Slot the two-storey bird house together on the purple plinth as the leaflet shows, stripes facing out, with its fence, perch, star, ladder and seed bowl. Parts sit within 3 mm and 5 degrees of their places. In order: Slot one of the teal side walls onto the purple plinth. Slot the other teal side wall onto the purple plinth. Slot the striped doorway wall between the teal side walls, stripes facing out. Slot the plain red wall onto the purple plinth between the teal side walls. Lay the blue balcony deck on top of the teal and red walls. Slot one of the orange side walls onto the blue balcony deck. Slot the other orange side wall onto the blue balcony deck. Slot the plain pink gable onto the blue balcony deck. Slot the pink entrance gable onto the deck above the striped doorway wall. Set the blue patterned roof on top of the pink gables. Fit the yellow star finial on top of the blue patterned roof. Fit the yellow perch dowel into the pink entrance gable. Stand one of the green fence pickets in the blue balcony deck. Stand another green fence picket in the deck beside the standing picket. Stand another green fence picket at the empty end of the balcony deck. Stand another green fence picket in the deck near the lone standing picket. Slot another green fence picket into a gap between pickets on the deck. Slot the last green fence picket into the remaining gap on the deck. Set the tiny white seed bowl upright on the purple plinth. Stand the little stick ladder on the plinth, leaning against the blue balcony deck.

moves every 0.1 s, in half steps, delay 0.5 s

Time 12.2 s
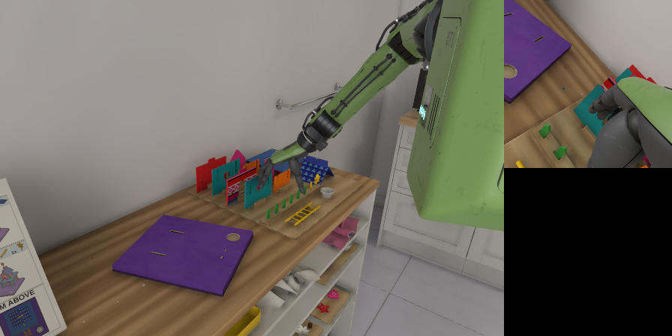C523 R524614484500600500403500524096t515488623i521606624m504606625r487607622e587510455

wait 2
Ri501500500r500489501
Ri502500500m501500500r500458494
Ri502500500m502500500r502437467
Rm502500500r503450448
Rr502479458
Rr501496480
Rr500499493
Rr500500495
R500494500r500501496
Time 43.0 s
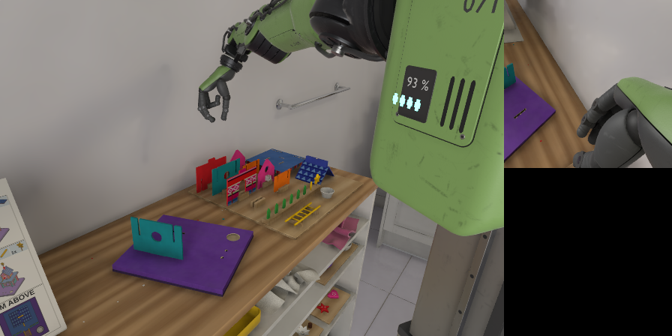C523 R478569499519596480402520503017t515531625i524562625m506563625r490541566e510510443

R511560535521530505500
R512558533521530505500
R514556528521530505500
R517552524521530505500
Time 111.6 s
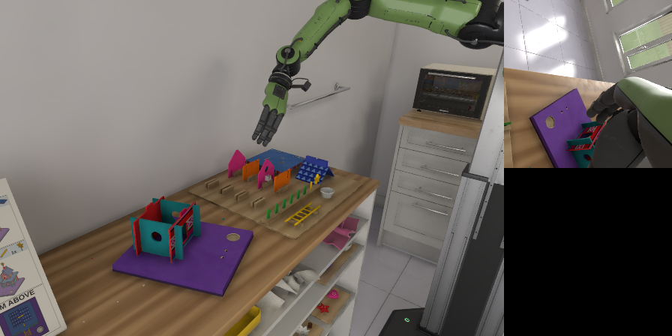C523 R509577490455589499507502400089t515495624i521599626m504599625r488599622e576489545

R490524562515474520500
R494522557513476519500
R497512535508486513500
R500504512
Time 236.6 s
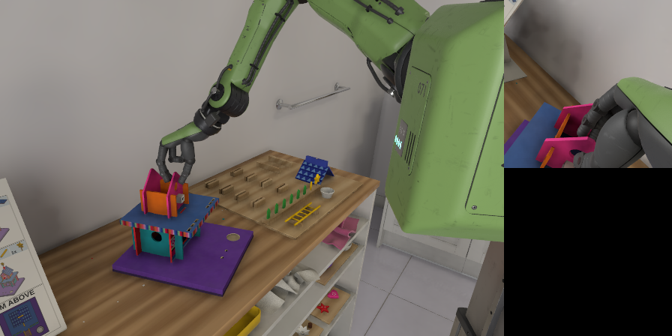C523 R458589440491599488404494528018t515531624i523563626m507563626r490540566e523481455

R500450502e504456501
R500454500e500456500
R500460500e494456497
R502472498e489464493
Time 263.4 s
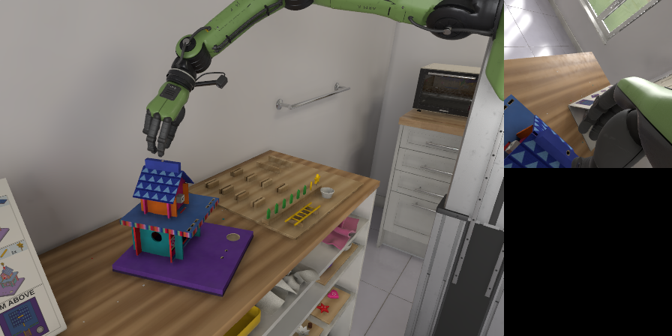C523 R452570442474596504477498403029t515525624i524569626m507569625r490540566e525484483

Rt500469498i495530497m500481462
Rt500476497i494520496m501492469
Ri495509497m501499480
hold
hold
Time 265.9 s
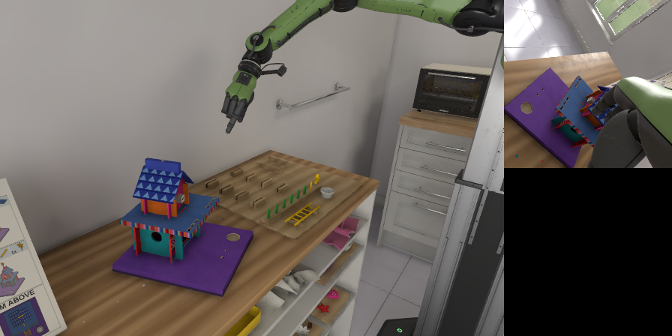C523 R492570493474596504477498403072t515488623i515605624m506544574r490540566e563484532

B459500500
B467500500
B476500501
B485500500
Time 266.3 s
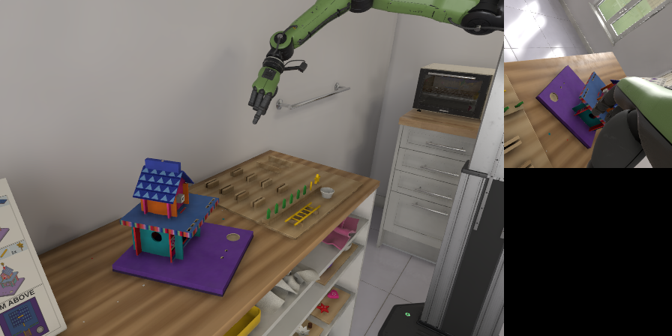C523 R509570515474596504477498403072t515488623i515605624m506544574r490540566e579484554

hold
hold
hold
hold
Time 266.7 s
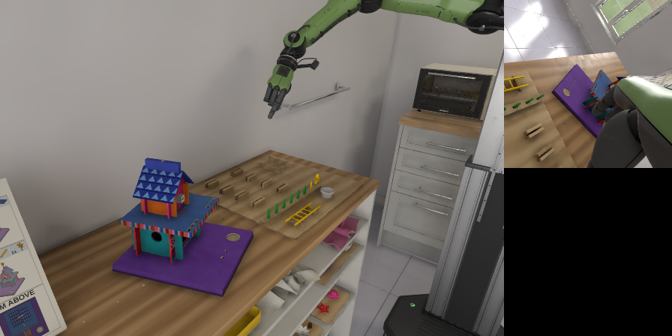C523 R519570528474596503477497403072t515488623i515605624m506544574r490540566e590484568

hold
hold
hold
hold
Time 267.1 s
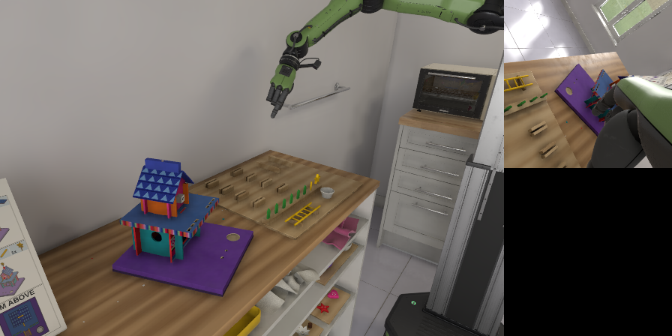C523 R520570529474596504478498403072t515488623i515605624m506544574r490540566e593484571

hold
hold
hold
hold
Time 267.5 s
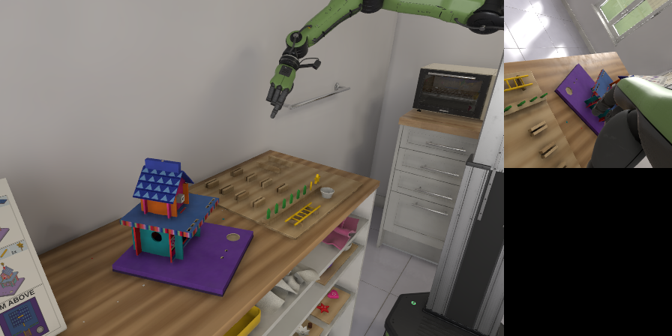C523 R521570530474596504477498403072t515488623i515605624m506544574r490540566e593484571

hold
hold
R495504507496508503500t500509502i500491502
R490510515493518505500t500517502i500482502
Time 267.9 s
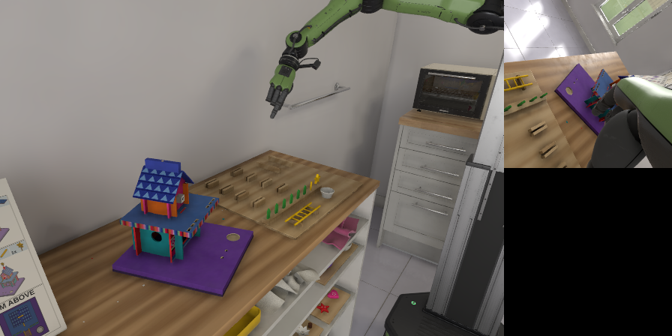C523 R520570529474596504477498403072t515488623i515605624m506544574r490540566e593484571

R487514522489526508500t500515501i500483501
R485516526487532508500t500510500i500488500
R488520528487534508500t500509500i500488500
R487522526487534508500t500512500i500488500
R491522525487534508500i500488500
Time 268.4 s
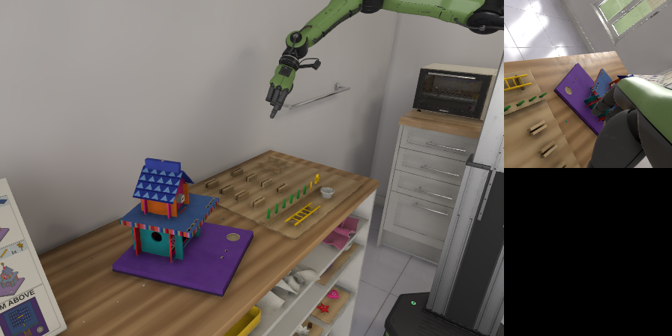C523 R520571530473596503475497403069t515489623i515603624m506544574r490540566e593485572

R493522525487536508500t500509500i500488500
R497524525487536506500t500508500i500495500
R501526522486534504500t500510500i500494500
R503526520486534504500t500501500i500497500
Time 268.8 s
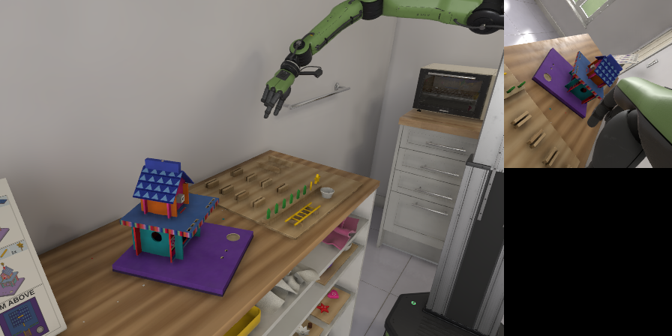C523 R517574535469595501455487412042t515507625i515583625m506544574r490540566e596490579

R504528518486534504500t501504499i501491499m500500499r500500499
R508528517488534504500t500504500i500498500m500500501r500500501
R512530515488536502500t500505499i500497499m500499500r501500500
R516530512486536500500t500509498i500495498m500500498r500500498
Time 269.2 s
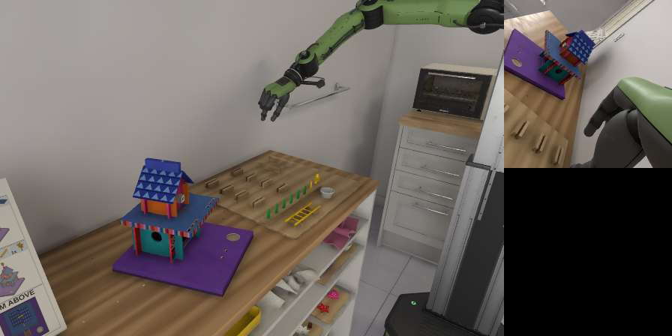C523 R515579541465594501434476428023t515519625i515569626m506544574r490540566e600498586

R519532510486534500500t500502500i499502500m500501500r500499500
R521532507488534500500m500500501r500500501
R525532503488536498500
R528532498486536498500
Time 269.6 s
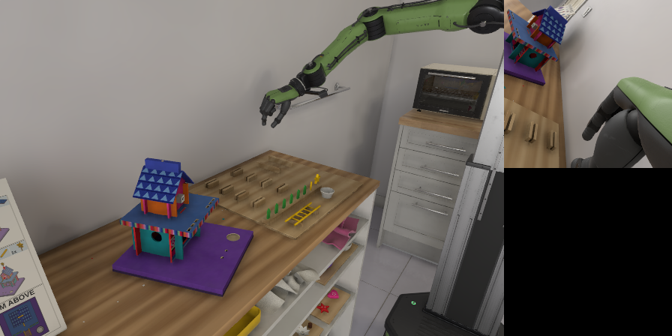C523 R516585545463593501419468450014t515525624i516563625m506544574r490540566e604507590

R532532498485534496500
R535532493487534496500
R539532491487534494500
R543532486487534494500
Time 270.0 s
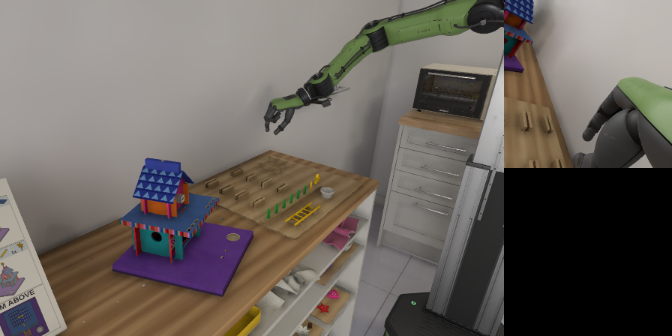C523 R520592547463593501409465477010t515529624i515564625m506544574r490540566e609518593

R546532482489534491500
R549530475489534491500
R553528473487534490500
R556526468489534489500
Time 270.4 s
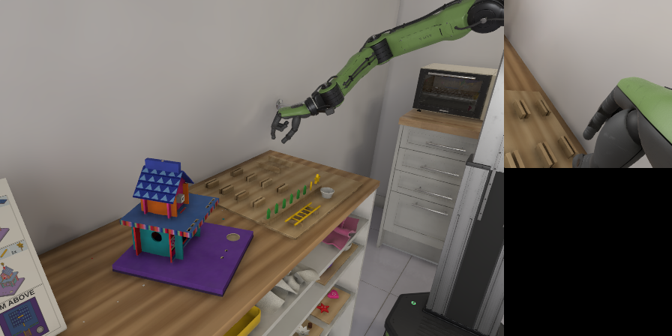C523 R527599547466594501406466505011t515528624i515565625m506543575r490540566e614529592

R560526464488534487500
R565522459488532485500
R565518457490530485500
R552512463492524487500
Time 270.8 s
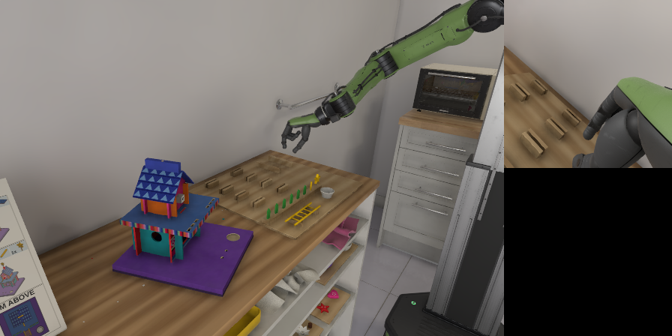C523 R537606543472596500409474532011t515528624i515565625m506543575r490540566e619541588

R535508473495516491500
R518504485497508496500
hold
R500500500500500500500
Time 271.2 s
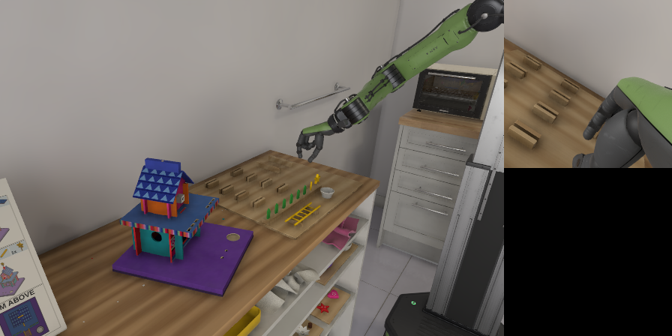C523 R550611536481598496418486556011t515528624i515565625m506543575r490540566e625552581

hold
R502502500
R502510500e500512500
R500526500e500528500
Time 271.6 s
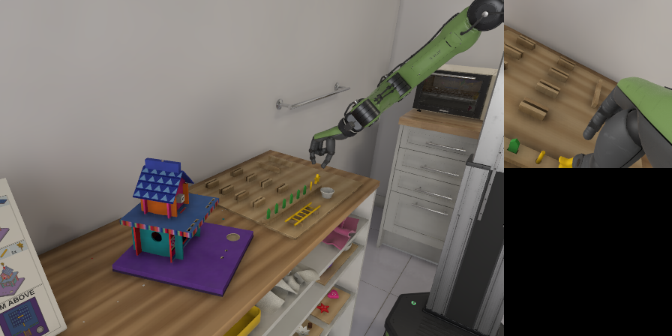C523 R558613530487599494426494566011t515528624i515565625m506543575r490540566e628557576

R500542498e500540498
R500548498e502546498
R500548498e500546498
R500538500e500540500
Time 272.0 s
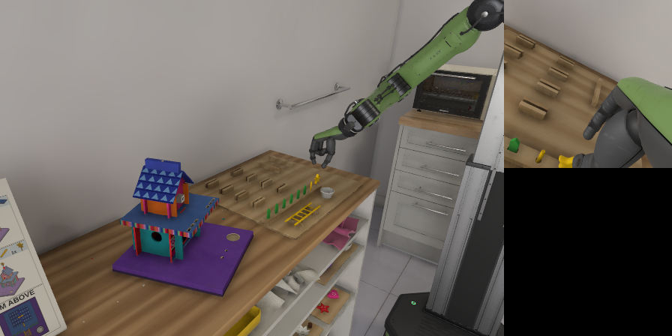C523 R559613530487599494426494566011t515528624i515565625m506543575r490540566e628558576

R502522500e500526500
hold
R500500500
hold
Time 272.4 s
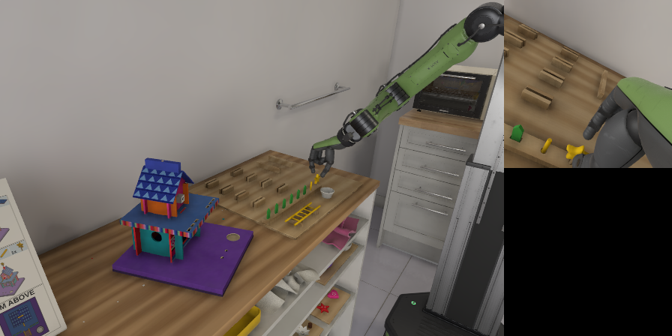C523 R558622530487599494426494566011t515528624i515565625m506543575r490540566e628565576

hold
Rt500505500i500497500
Rt500506500i500496500
Ri501496500
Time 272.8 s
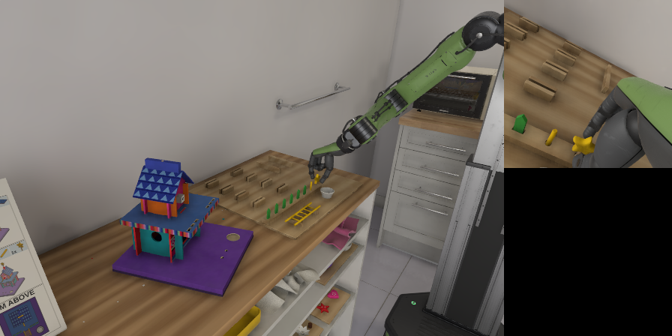C523 R559626530487599494426494566011t515528624i515565625m506543575r490540566e628571576

Rt500505500i501496500
Rt500504500i501496500
Rt500505500i500496500
Rt500505500i500496500
Rt500501500i500499500
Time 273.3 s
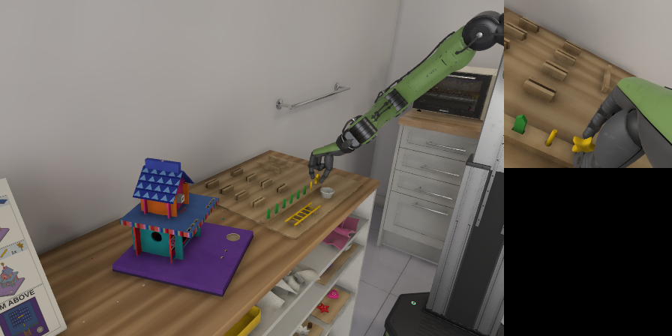C523 R558627530487599494426494566006t515532625i515563625m506543575r490540566e628571576

Rt500504498i500496498m500500498r500500498
Rm500500497r500500497
Rt501506498i501494498m500500497r500500497
Ri501494499m500500497r500500497
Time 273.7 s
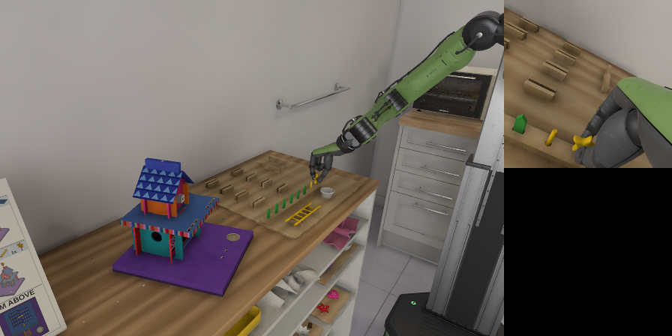C523 R559627530487599494426494566000t515537625i516558626m506543575r490540566e628571576

Rm500500497
Rt500506499r500501498
hold
R500498500
